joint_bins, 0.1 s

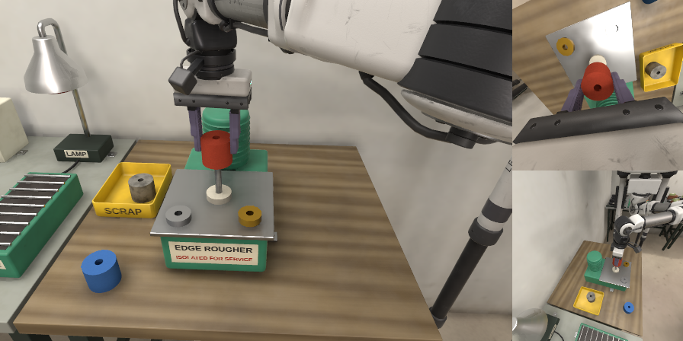R joints -46 108 87 107 72 87 -146, 704 -81 211, 0 0 -100, 100 -10 0, 49. Torso joints 646. Base. Camera 636 405 480, 0 -84 -55, -100 -1 2

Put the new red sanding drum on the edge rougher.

128 126 130 129 130 126 127 107 128 128 128 128
